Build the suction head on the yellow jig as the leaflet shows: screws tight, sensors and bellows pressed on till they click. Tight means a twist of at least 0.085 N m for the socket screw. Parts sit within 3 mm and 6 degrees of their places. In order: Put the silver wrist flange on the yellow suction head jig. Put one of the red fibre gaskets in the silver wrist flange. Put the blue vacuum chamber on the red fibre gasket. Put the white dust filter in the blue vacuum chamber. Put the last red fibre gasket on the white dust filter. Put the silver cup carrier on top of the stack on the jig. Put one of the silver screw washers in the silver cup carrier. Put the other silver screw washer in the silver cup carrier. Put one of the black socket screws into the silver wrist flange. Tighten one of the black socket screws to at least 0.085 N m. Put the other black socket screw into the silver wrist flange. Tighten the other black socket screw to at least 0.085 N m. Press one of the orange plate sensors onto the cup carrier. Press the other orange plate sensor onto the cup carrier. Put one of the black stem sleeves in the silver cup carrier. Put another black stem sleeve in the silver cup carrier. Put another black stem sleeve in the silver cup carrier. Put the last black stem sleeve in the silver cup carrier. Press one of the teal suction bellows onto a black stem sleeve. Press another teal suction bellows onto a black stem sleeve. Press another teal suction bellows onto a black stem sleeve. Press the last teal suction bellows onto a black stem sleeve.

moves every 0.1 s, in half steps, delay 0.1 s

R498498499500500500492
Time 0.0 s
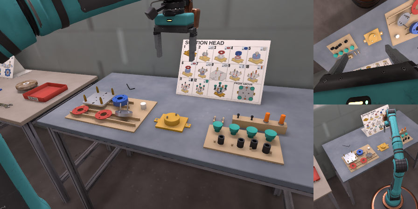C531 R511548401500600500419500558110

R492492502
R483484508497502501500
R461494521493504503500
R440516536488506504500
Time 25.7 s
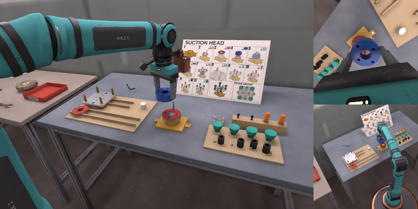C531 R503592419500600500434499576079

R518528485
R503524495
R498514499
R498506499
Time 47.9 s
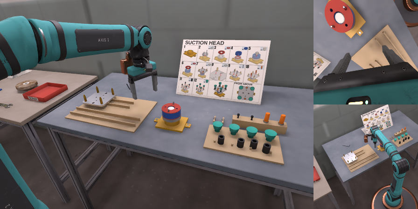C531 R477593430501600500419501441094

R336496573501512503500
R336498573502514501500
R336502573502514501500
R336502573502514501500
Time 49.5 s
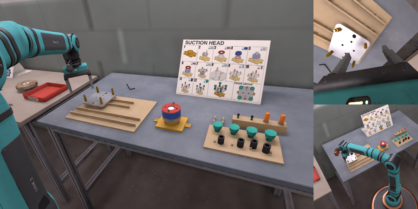C531 R396601468500600500408500462094

hold
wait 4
R502496497
hold
hold
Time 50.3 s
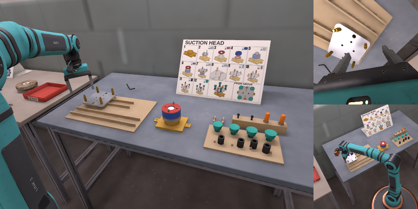C531 R396602468500600500408500462094

hold
R502518497500500500460
R502540497500500500460
R502562497500500500460
R502568497500500500461
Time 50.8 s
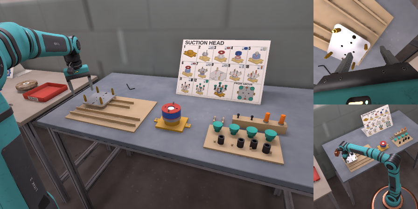C531 R396604467500600500408500462070

R502558497
R500544496
R499524497
hold
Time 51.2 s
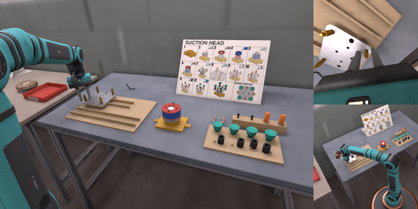C531 R397615467500600500408500462031

hold
hold
R502496497500500500468
hold
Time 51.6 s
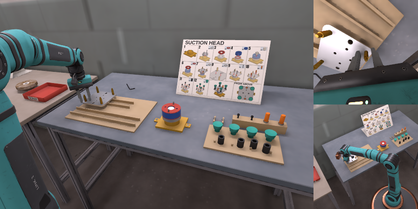C531 R396617467500600500408500462031

hold
hold
R499494497
R499476497
R502454497
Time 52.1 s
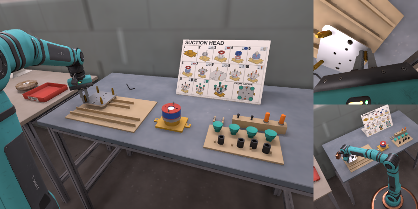C531 R397617467500600500408500462012

R516438489
R538432476
R572434455
R603438436
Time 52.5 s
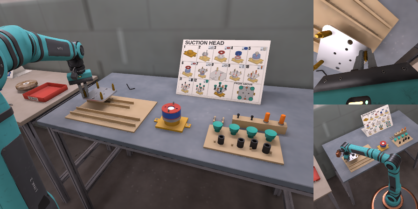C531 R400608465499600499408499462012

R626448421
R638454413
R644462410
R645466409
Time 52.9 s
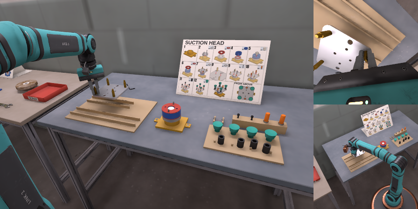C531 R421600452498600500408498462012

R648468408
R648470408
R648474408
R647474407
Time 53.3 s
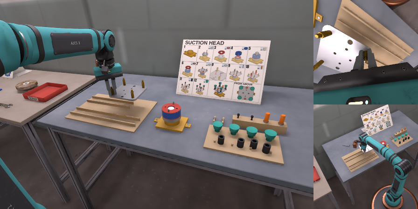C531 R445595437498600500408498462012

R648476408
R645478409
R643482412
R634488416
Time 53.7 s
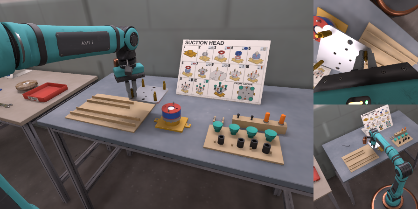C531 R470592422498600500408498462012

R610498432
R582510447
R547520470
R523526486500500496500
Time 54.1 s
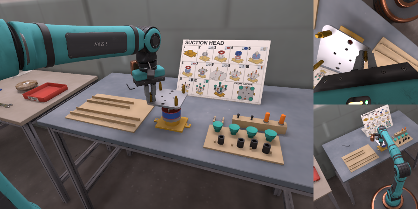C531 R488593410499600500407499462012

R507522497
R500514500
hold
R498500499
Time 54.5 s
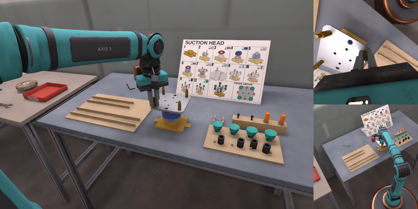C531 R490597410499600499407499462012

hold
hold
R498494499502500497500
hold
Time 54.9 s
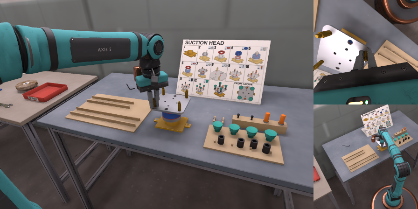C531 R490597410499600500407499462012

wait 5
R500496500
R499496502
hold
R498494499
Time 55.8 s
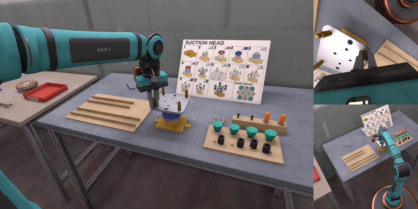C531 R490597410500600500407500462012

hold
hold
R499500497
R499504497
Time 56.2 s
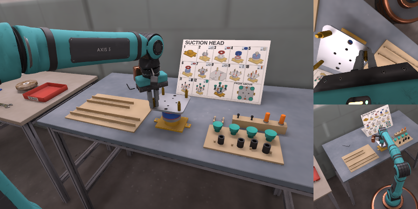C531 R490597410500600500407500462012

R499510497502502497500
R501510498
R499512497
R499510497
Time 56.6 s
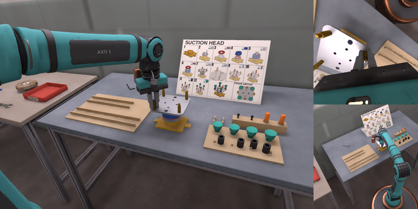C531 R490600410500600500407500463012

R498510499
R500508500
R500506500
hold
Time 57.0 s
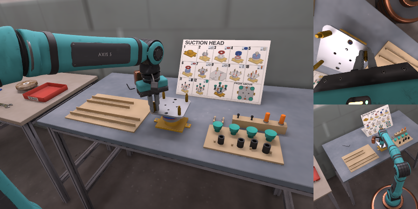C531 R490602409500600500407500463012

hold
R498500499500500500514
hold
hold
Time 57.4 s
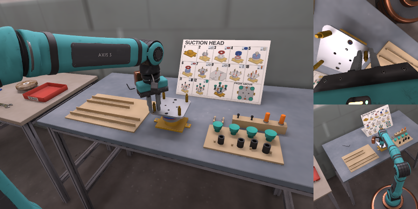C531 R490603410501600500407501463026

hold
R498494499
R498476499
R499452497
R504428498500502500500
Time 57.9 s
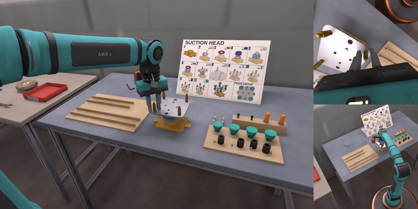C531 R490601410501600500407501463026

R512418500500510500500
R531424503500526500500
R553442505500546500500
R587472507499574502500
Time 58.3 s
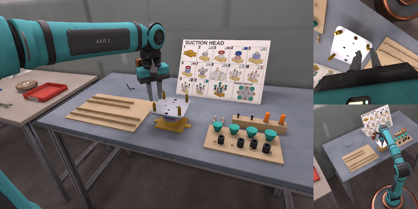C531 R493588410501600500404501471026

R619500510500598500500
R641528512500618500500
R653548512500628500500
R655562511500632500500
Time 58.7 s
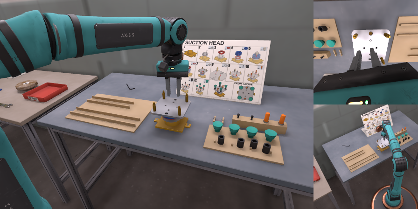C531 R513588412500600500404500528026

R657572512500630500500
R650576512499626497500
R639576511499616497500
R610572509499594497500
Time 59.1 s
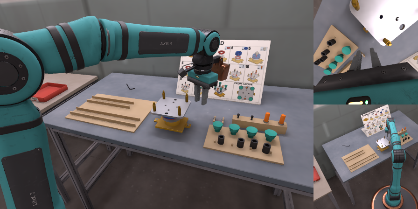C531 R539601414499600500451499587026

R578564506499566497500
R542552505499536497500
R515540502499516497500
R500528500
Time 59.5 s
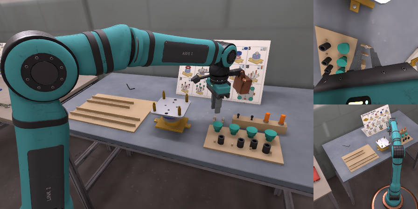C531 R552612415499600500486500599026

R498516499
R498508499
hold
R497500501
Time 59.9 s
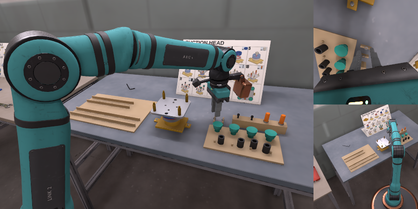C531 R553615415500600500488500599026

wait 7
R496496500
hold
hold
hold
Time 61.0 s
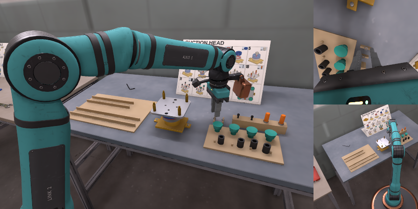C531 R552615415500600500487500599026

R497512501
R497526501
R497534501
R497528501
R497516501
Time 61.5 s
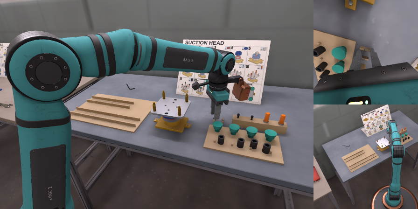C531 R552619415500600500487500599026

hold
hold
hold
R498498499500500500474
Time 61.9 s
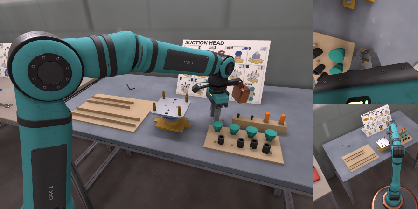C531 R552621415500600500487500599026

hold
hold
hold
R496486500
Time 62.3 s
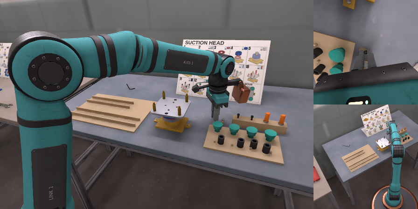C531 R552621415500600500487500599010

R496462500
R490424501
R478388501
R458370503
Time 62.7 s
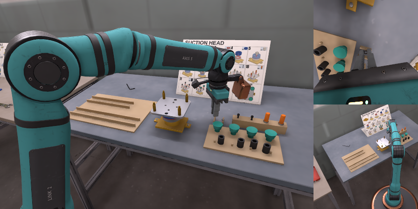C531 R552614415500600500487500599010

R431372505
R400392506
R371414507
R348440510
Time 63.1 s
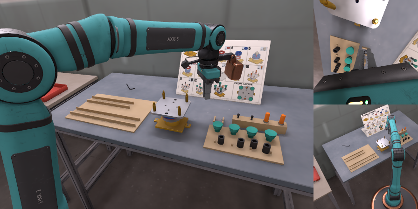C531 R540594416500600500487500599010

R336462511
R338484511
R355502510
R390522507
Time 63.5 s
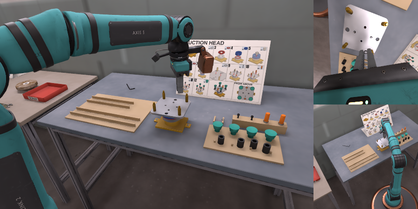C531 R516587418501600500487500599010

R431540505
R466550502
R487548499
R494538499
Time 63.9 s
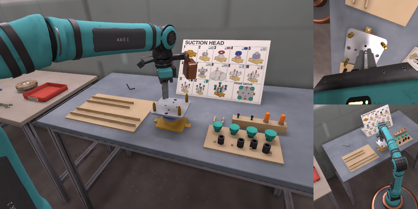C531 R501594419500600500487500599010

R497524498
R498514499
hold
hold
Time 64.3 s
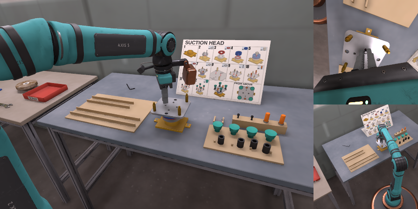C531 R501599419500600500487500599010

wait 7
R499498497
hold
hold
R499510497
R498520499
R498522499
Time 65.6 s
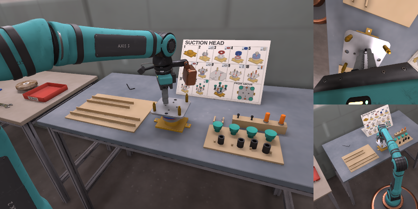C531 R501600419500600500487500599010

R498516499
hold
hold
hold
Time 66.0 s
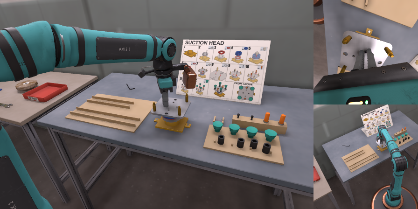C531 R501603419500600500487500599010

R498498499
R497498498
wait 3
R498498499500502500516
hold
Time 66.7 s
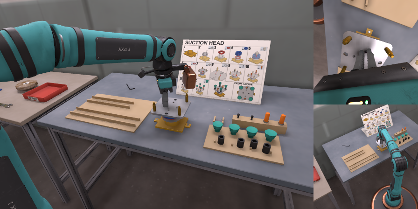C531 R501603419500600500487500599012

hold
hold
R500494500
R500476500
R503452499
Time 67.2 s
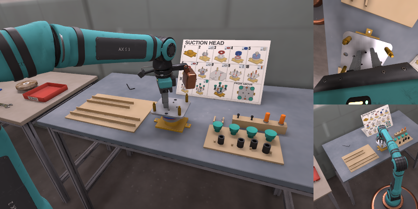C531 R501602419500600500488500599026

R514430497
R530420493
R555430491
R577450489
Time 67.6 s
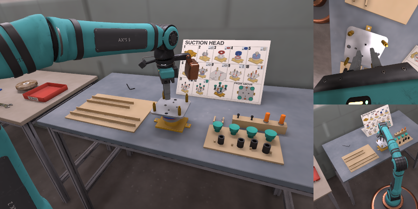C531 R504591419500600500488500599026

R607480486500498500500
R633504483
R646528480
R651544480
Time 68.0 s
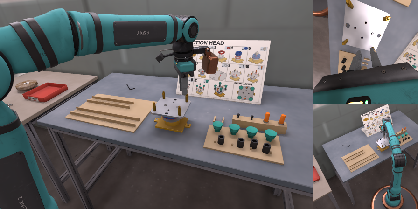C531 R523588416500600500488500599026

R649556479
R644562480
R628568483
R607570486
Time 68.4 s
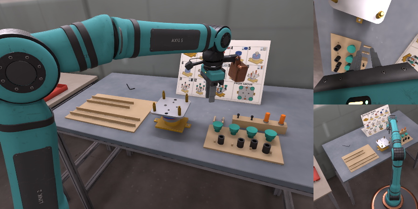C531 R548598413499600500487500599026

R572570490
R539566494
R513554498
R501540498
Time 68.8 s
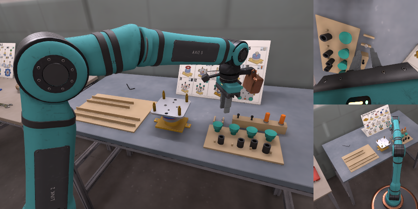C531 R560610412499600500487500599026

R498526499
R498516499
R497508501
hold
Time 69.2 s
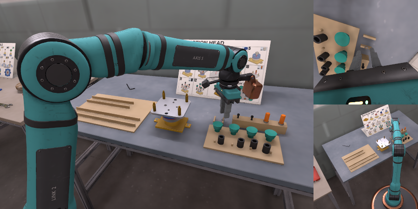C531 R561615411500600500487500599026

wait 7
R497496501
hold
hold
R497512501
R496526502
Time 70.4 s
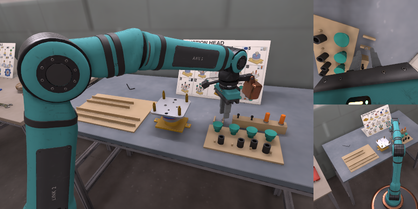C531 R561615412500600500487500599026

R496532502
R496528502
hold
hold
